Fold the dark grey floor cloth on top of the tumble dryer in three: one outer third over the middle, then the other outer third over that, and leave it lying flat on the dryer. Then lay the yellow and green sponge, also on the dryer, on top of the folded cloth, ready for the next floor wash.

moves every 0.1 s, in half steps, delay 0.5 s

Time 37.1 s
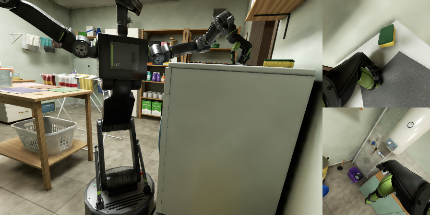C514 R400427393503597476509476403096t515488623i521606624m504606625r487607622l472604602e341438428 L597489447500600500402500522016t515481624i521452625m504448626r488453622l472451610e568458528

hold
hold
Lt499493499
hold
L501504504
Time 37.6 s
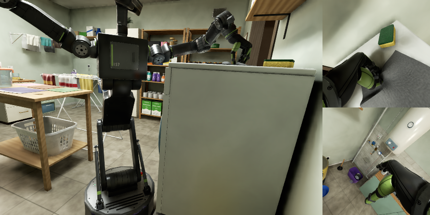C514 R400427393503597476509476403096t515488623i521606624m504606625r487607622l472604602e341438428 L597489447500600500402500522012t516479624i522453625m504450627r488453622l472451610e568458528

hold
hold
hold
hold
hold
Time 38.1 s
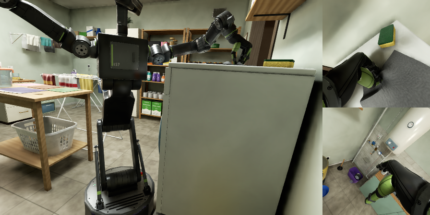C514 R400427393503597476509476403096t515488623i521606624m504606625r487607622l472604602e341438428 L597489447500600500402500522006t516474624i521454624m504454625r488453622l472451610e568458528

L500506502
hold
hold
L497502505499498484500
L495498505496496468500
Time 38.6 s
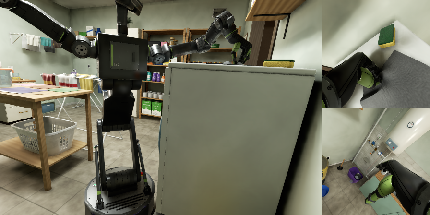C514 R400427393503597476509476403096t515488623i521606624m504606625r487607622l472604602e341438428 L597489447500600500402500522005t516474624i521454624m504453625r488453622l472451610e568458528

L493498506492496463500
L493498504492496463500
L495498503493496465500t500496500
L495496503495496464500
L489486504496496470500
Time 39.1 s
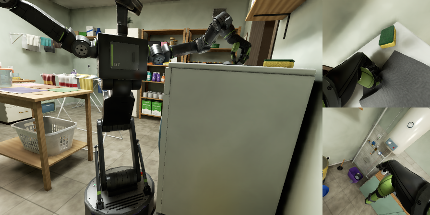C514 R400427393503597476509476403096t515488623i521606624m504606625r487607622l472604602e341438428 L597489447508600499403508521005t516474624i521454624m504453625r488453622l472451610e568458529

L482478504496498478500
L480472504496500482500
L478470504497500484500e498486498
L471476508497500484500
L463486509497500484500
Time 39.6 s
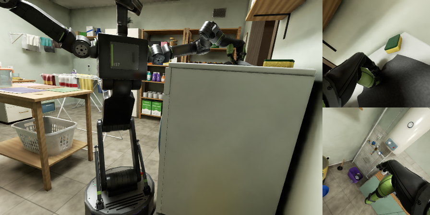C514 R400427393503597476509476403096t515488623i521606624m504606625r487607622l472604602e341438428 L596487448540592494410540516004t515472624i522452625m504453625r488453622l472451610e568460530

L459492508497500484500
L459494508497500484500
L461506508499500484500
L461520508499500484500e500492478
L460528506497500486500e493470473
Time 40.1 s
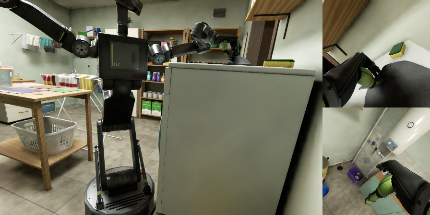C514 R400427393502597476509476403096t515488623i521606624m504606625r487607622l472604602e340438428 L590480449554584491418555514004t515472624i522452625m504454625r488453622l472451610e568458530

L462526506497500486500e481438467
L477514507e479444476
L493502506500498498500e492478491
hold
Lt500496499
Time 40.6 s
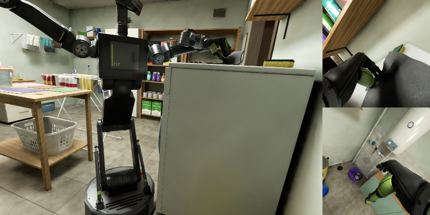C514 R400427393502597476509476403096t515488623i521606624m504606625r487607622l472604602e340438428 L580482450566574489427567513004t515472624i522452625m504454625r488453622l472451610e568457526

hold
hold
hold
hold
hold
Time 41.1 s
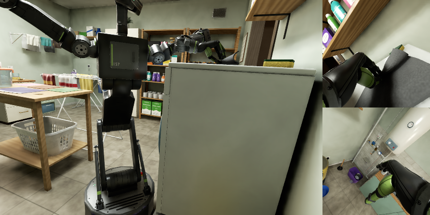C514 R400427393503597476509476403096t515488623i521606624m504606625r487607622l472604602e340438428 L576485451570570488431571512004t515472624i522452625m504454625r488453622l472451610e565447521

hold
hold
hold
Lt500498500i499501500m500499500r500498500l500498500
L500496502t500502500i500489502m500489501r499490501l498491501
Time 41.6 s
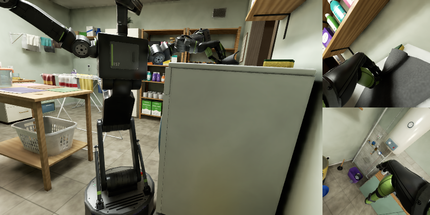C514 R400427393503597476509476403096t515488623i521606624m504606625r487607622l472604602e340438428 L576485451570571488430571512004t515472624i522452625m504454625r488453622l472451610e565447521

Lt500507500i500481502m500479501r499481501l499478501
L498494502t500508500i500477501m500477501r500479500l500479500
Li500482498m500487499r501487499l502484499
L498496502t500504500m500491499r501492499l501491499
L498496502t500504500r500494499l501495499
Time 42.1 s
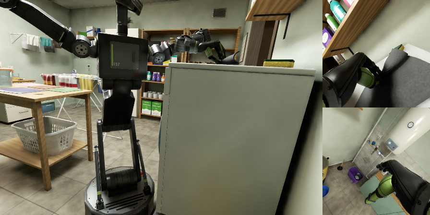C514 R400427393503597476509476403096t515488623i521606624m504606625r487607622l472604602e340438428 L576485451570571488430571512005t515473624i521452625m504453625r488452622l472450610e565448521

L498494502
hold
L498494502
L488490502e493486495
L478486502500500502500e485470489
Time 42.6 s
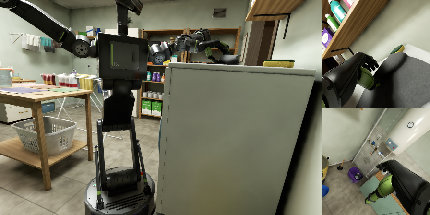C514 R400427393503597476509476403096t515488623i521606624m504606625r487607622l472604602e340438428 L576484451570571488430571512037t515479624i521427625m504428625r488429622l472424610e565447521

L471484500t500499500e483462485
L471484500500500502500e481462486
L471486500501500504500e481466487
L474484501501500506500e482470493
L486476501503500514500e488482513
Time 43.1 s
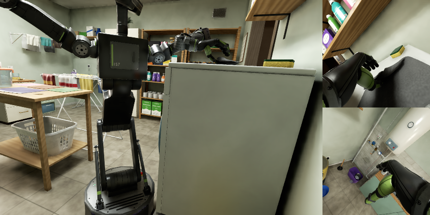C514 R400427393502597476509476403096t515488623i521606624m504606625r487607622l472604602e340438428 L575483451570571488430571512041t515482624i521426625m504426625r487425621l472423609e565446521

L500468502505500524500e498498531
L515460503507502533500e513524546
L529456502508504539500e520538547
L547462503509510543500e521550545
L562468504509514543500e520550537
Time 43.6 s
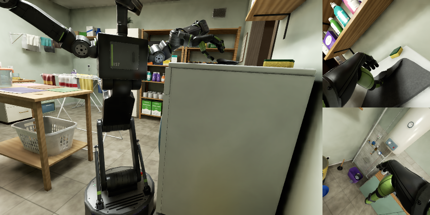C514 R400427393503597476509476403096t515488623i521606624m504606625r487607622l472604602e340438428 L568479450566574489427567513040t515481624i521426625m504426625r487425621l472423609e559437518

L574472503510514541500e517544523
L576476501509516537500e512530508
L562482502508514529500
L541486502506510521500
L519490502502506510500
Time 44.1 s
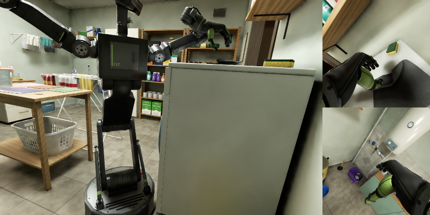C514 R400427393503597476509476403096t515488623i521606624m504606625r487607622l472604602e341438428 L574470450536593493409537521040t515481624i521426625m504426625r487425621l473423609e562443529

hold
L498498502
hold
L496500501500498500500t500495500i500504500m500505500r500504500l500505500
L490504500500492500500
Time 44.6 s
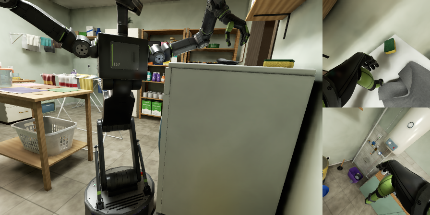C514 R400427393502597476509476403096t515488623i521606624m504606625r487607622l472604602e340438428 L590465451507600498406507534040t515481624i521426625m504426625r487425621l472423609e565449531

L483508497500484502500i500504500r500504500
L474512495500476502500t500494499i500503499
L468514494501470504500t500499500i500501500l500501500
L466516495501468504500t500495499i500503500m500502500
L466518495501470504500t500502501i500498501m500500501
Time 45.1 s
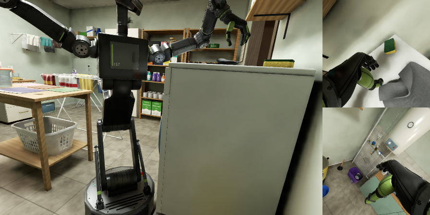C514 R400427393503597476509476403096t515488623i521606624m504606625r487607622l472604602e340438428 L590465451507600497406507534038t515480624i521427625m504427625r487426621l472424609e565450531

L468518494501470504500i500499500m500499500e493480473
L468520494501470504500m500499500e490478471
L467522497501470504500
L467526497499470504500
L471538496499474504500
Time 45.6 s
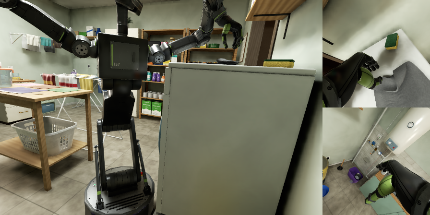C514 R400427393502597476509476403096t515488623i521606624m504606625r487607622l472604602e340438428 L582470449504600499400504508026t515473624i521432625m504431625r487430621l472428609e564446525

L477550496500480502500
L487548498500488502500
L494536499
L498516502
L499504504
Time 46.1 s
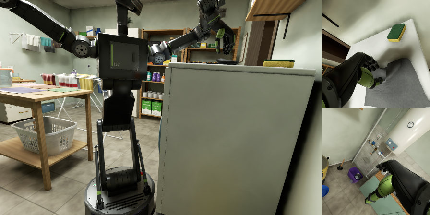C514 R400427393502597476509476403096t515488623i521606624m504606625r487607622l472604602e341438428 L573477447501600500402501480030t515476625i521431625m504430625r487430621l472428609e562442517

hold
hold
Li499499501
hold
Lt500494500i500503501m500505500r500504500l500505500
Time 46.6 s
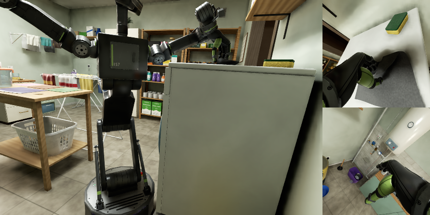C514 R400427393502597476509476403096t515488623i521606624m504606625r487607622l472604602e340438428 L571487446500600500404500473030t515476625i521431625m504430625r487430621l472428609e563444514

Li500506500
Lt500494500i500507500m500505500r500504500l500505500
Lt500495500i500507500m500505500r500504500l500505500
Lt500495500i500507500m500505500r500504500l500505500
Lt500495500i500507500m500506500r500504500l500505500
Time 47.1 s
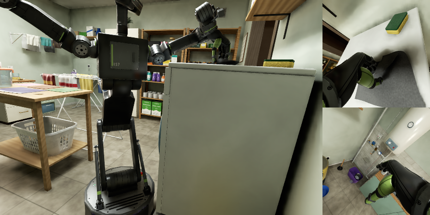C514 R400427393503597476509476403096t515488623i521606624m504606625r487607622l472604602e340438428 L571487446500600500404500473030t515476625i521431626m504431625r487430621l472428609e564444514

Lt500495500i500508500m500506500r500504500l500505500
Lt500495500i500508499m500506500r500504500l500505500
Lt500494500i500509498m500506500r500504500l500505500
Lt500494499i500507498m500506499r500504500l500505500
Lt500493499m500507499r500504500l501505500
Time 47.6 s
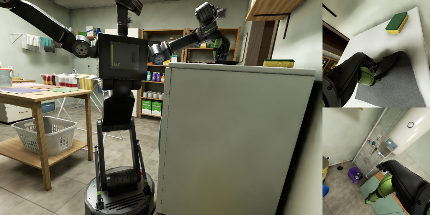C514 R400427393503597476509476403096t515488623i521606624m504606625r487607622l472604602e340438428 L571487446500600500404500473011t515467625i521441626m504439626r487437621l472437609e564444514

Lt500496499i500504499m500507499r500504500l501505500
Lt500492498i499506498m500502499r500509500l500505500
Lt500486496i499508497m501503498
Lt501482494i499511496m501504497l500502500
Lt501482494
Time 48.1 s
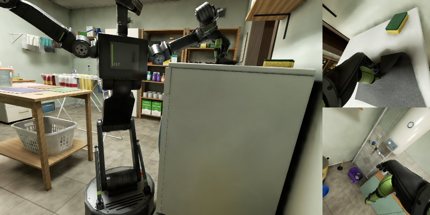C514 R400427393503597476509476403096t515488623i521606624m504606625r487607622l472604602e340438428 L571487446500600500404500473002t515464626i521447626m504447626r487443621l472445609e564444514

hold
hold
hold
hold
hold
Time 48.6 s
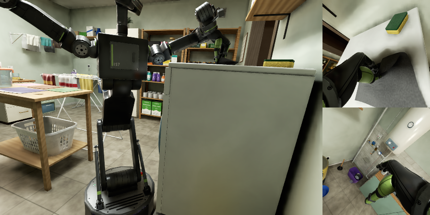C514 R400427393503597476509476403096t515488623i521606624m504606625r487607622l472604602e340438428 L571487446500600500404500473000t516463626i522447626m504448626r487452621l472451609e564444514

hold
hold
hold
hold
hold
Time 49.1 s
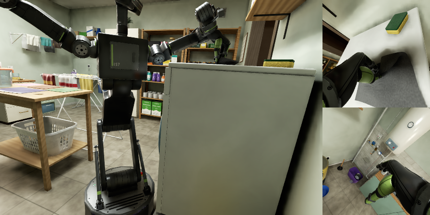C514 R400427393503597476509476403096t515488623i521606624m504606625r487607622l472604602e340438428 L571487446500600500404500473000t516463626i522447626m504448626r487452621l472451609e564444514

hold
hold
hold
L498492498500506492500
L495488497503512483500
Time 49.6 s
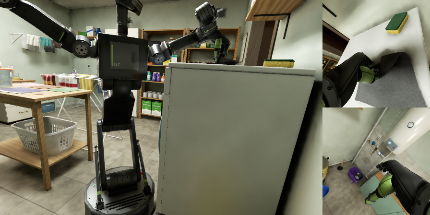C514 R400427393503597476509476403096t515488623i521606624m504606625r487607622l472604602e340438428 L571487446500600500404500473000t516463626i522447626m504448626r487452621l472451609e564444514

L493484497504516479500e491484498
L491484498503520475500e492484500
L491484496502520471500e494488499
L493488495502520471500e496490499
L493492495500520471500
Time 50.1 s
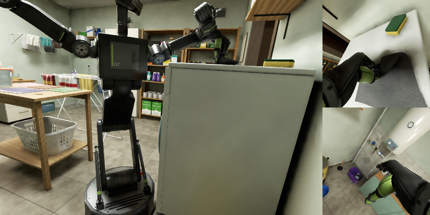C514 R400427393502597476509476403096t515488623i521606624m504606625r487607622l472604602e340438428 L571486446502600501403502474000t516463626i522447626m504448626r487452621l472451609e563444514

L491494496498522472500
L491498496498522472500
L491498498498520472500
L491498498498520472500
L493500497498520472500
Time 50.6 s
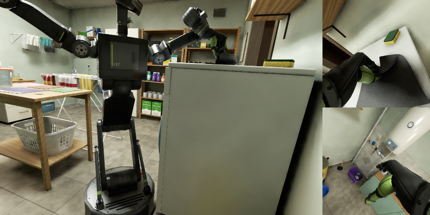C514 R400427393503597476509476403096t515488623i521606624m504606625r487607622l472604602e340438428 L570482444529596501405529494000t516463626i522447626m504448626r487452621l472451609e562441513

L493500497498516478500
L496500499499512486500
L498498500500506492500
L498498502
hold
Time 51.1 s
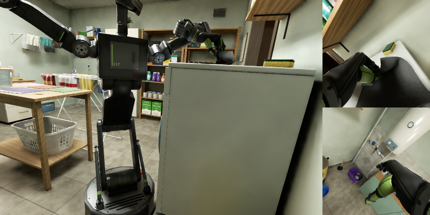C514 R400427393503597476509476403096t515488623i521606624m504606625r487607622l472604602e340438428 L569482442553584491417554512000t516463626i522447626m504449626r487452621l472451609e562441514

hold
hold
L500502502497512496500e504504520
L502506502494524493500
L500508502494526493500e519538545
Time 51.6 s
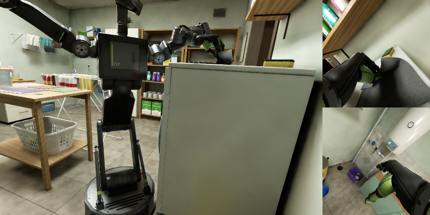C514 R400427393503597476509476403096t515488623i521606624m504606625r487607622l472604602e340438428 L568482441561578487424562518000t516463626i522447626m504449626r487452621l472451609e562441514

L500510502496526493500e523554544
L502508502496528493500e520562549
L504508499494528491500e519568555
L502508500494528491500e513572556
L500506500496524493500e508566551
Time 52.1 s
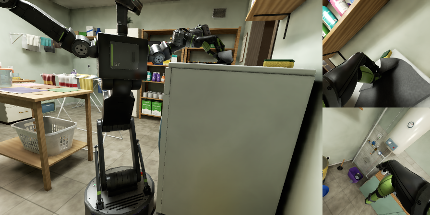C514 R400427393503597476509476403096t515488623i521606624m504606625r487607622l472604602e340438428 L569483441561576478428565525000t516463626i522447626m504449626r487452621l472451609e563443518

L500502502497516495500
hold
hold
hold
hold
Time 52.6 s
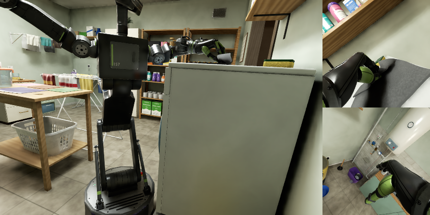C514 R400427393503597476509476403096t515488623i521606624m504606625r487607622l472604602e340438428 L569485440559571461440570538000t516463626i522447626m504449626r487452621l472451609e568460532

hold
hold
L498496502t500486495i498509497m500502498r500499501l500498500
Lt500497498i499495501m500493500r499489501l499493501
L498494500t499510499i499487500m500487500r499480501l499482501
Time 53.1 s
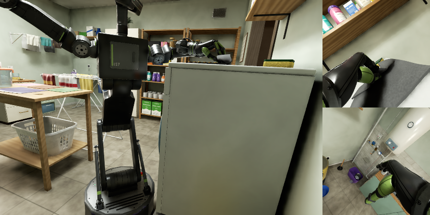C514 R400427393503597476509476403096t515488623i521606624m504606625r487607622l472604602e340438428 L569486439558569456444572541000t516463626i522447626m504449626r487452621l472451609e569465536

L498492500t500514499i500482499m500485500r500479500l500481500
Lt500515500i500485499m500488500r501486499
L500492502500498502500t500508500i500491499m500492500l501493499
L499484504503494505500l501495499
L499476504506490511500
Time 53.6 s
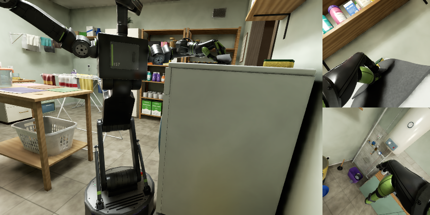C514 R400427393503597476509476403096t515488623i521606624m504606625r487607622l472604602e340438428 L569485440558569456444572541003t515463625i521446627m504445626r487446622l472446610e568465536

L499468504511484516500l500498500
L499464504512482518500
L499462506512482520500
L504466507513480522500
L506470507511482524500
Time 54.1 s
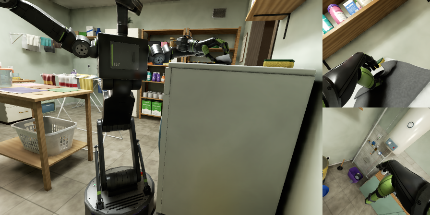C514 R400427393502597476509476403096t515488623i521606624m504606625r487607622l472604602e340438428 L569483440557571458442571541034t515478625i521429626m504429626r487428621l472428609e568464535

L509474506509484525500
L511478506509484525500
L513482505509484525500
L515482505509484527500
L515484505509484527500
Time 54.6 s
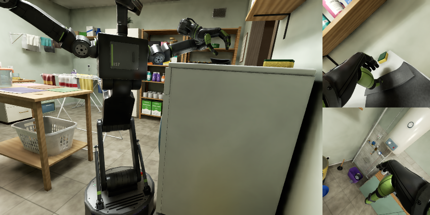C514 R400427393503597476509476403096t515488623i521606624m504606625r487607622l472604602e340438428 L569475442547585477422552536034t515478625i521428626m504429626r487428621l472426609e567453528

L514484507507486525500
L514486507507486525500
L511488506506488521500
L509490504505492513500
L505494503501496506500
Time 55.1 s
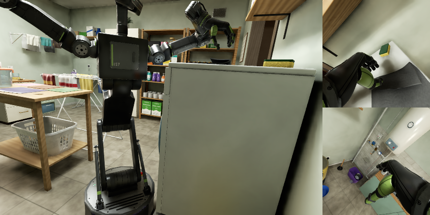C514 R400427393502597476509476403096t515488623i521606624m504606625r487607622l472604602e340438428 L572470443526596491407528526034t515478625i521428626m504429626r487428621l472426609e565447524

L500498502500498502500
hold
hold
L494504511500486500500t500505500i500495500m500494500r500495500l500495500e496492499
L487512519498470502500t500515500i500485500m500485500r500487500l501487500e491482496
